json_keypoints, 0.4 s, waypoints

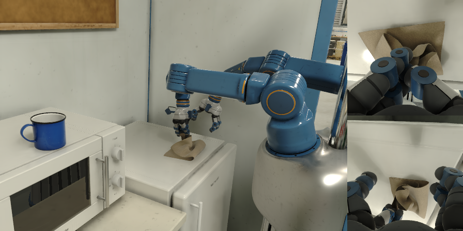R 591 178 945, 15 27 -95, -70 -66 -29, 84, tips 0 -54 116, 16 53 117, -15 52 118. L 518 307 927, -19 1 -98, 69 -71 -14, 0, tips 0 -5 110, 19 1 115, -21 6 111. Camera -715 722 1426, 91 -27 -31, -27 -96 5
{"right": {"points": [573.5, 146.3, 1059.4, 627.2, 212.5, 960.2, 554.7, 144.2, 930.0], "thumb": [0.0, -54.1, 115.8], "index": [15.5, 52.7, 117.0], "middle": [-15.0, 52.5, 117.5]}, "left": {"points": [541.8, 306.3, 1044.8, 525.3, 300.4, 925.7, 511.6, 314.6, 928.6], "thumb": [0.0, -5.0, 109.8], "index": [19.3, 1.4, 114.5], "middle": [-20.8, 5.8, 111.5]}}

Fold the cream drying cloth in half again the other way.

{"right": {"points": [573.0, 146.3, 1059.7, 627.0, 212.8, 960.7, 554.0, 144.0, 930.2], "thumb": [0.0, -54.7, 115.5], "index": [15.5, 53.1, 117.0], "middle": [-15.0, 52.8, 117.5]}, "left": {"points": [523.1, 302.5, 1094.4, 525.4, 289.9, 974.6, 511.1, 304.1, 974.5], "thumb": [0.0, -13.1, 102.4], "index": [14.9, 10.5, 107.9], "middle": [-15.0, 11.4, 107.1]}}
